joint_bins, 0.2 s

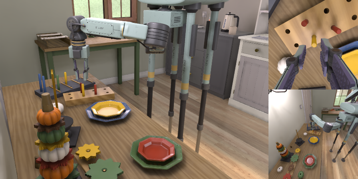R joints -50 105 80 112 72 93 71, 662 -68 141, 0 -1 -100, -70 72 0, 27. Torso joints 614. Base. Camera 1159 877 499, -61 -69 -38, -75 66 0

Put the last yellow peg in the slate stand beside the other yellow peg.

127 127 130 130 130 127 128 58 128 128 128 128
